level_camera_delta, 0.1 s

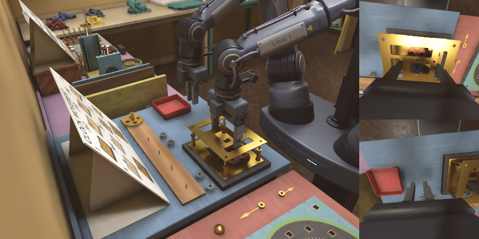R 20 448 802, 0 100 0, 50 0 -87, 20. L 104 460 615, 0 100 0, 50 0 -87, 88. Base. Camera 553, -3 55 83, 100 5 0

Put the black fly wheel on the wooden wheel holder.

R507500477 L511488482500500500490 B500500500
